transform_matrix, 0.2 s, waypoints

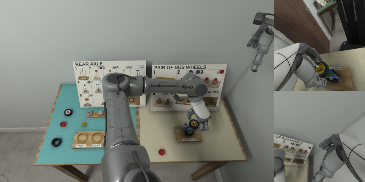R 605 47 553, 0 0 -100, 100 0 0, 104, tips 9 -10 133, 25 112 135, 7 113 135, -11 113 131. L 532 108 142, 0 0 -100, 56 83 0, 56, tips 13 -14 134, 26 -86 135, 7 -87 136, -11 -46 63. Base. Camera 80 224 908, 55 25 -80, 40 -92 -1
right matrix: 0.000 1.000 -0.003 0.605 1.000 0.000 -0.002 0.047 -0.002 -0.003 -1.000 0.553; gripper: 0.104; thumb: 0.009 -0.010 0.133; index: 0.025 0.112 0.135; middle: 0.007 0.113 0.135; ring: -0.011 0.113 0.131
left matrix: -0.829 0.560 -0.002 0.532 0.560 0.829 -0.004 0.108 -0.001 -0.004 -1.000 0.142; gripper: 0.056; thumb: 0.013 -0.014 0.134; index: 0.026 -0.086 0.135; middle: 0.007 -0.087 0.136; ring: -0.011 -0.046 0.063
base: 0.000 0.000 0.000

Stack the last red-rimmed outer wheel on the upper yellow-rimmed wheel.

right matrix: 0.000 1.000 -0.003 0.605 1.000 0.000 -0.002 0.047 -0.002 -0.003 -1.000 0.554
left matrix: -0.829 0.560 -0.002 0.531 0.560 0.828 -0.004 0.108 -0.001 -0.004 -1.000 0.143; gripper: 0.059; thumb: 0.012 -0.013 0.134; index: 0.026 -0.088 0.135; middle: 0.007 -0.088 0.136; ring: -0.011 -0.044 0.070
